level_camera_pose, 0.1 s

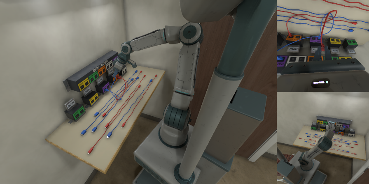R -184 475 799, -50 86 9, -18 -1 -98, 11. Base. Camera 676, -3 62 78, 100 4 0
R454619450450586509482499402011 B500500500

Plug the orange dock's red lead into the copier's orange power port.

R447618461453586517466500406000
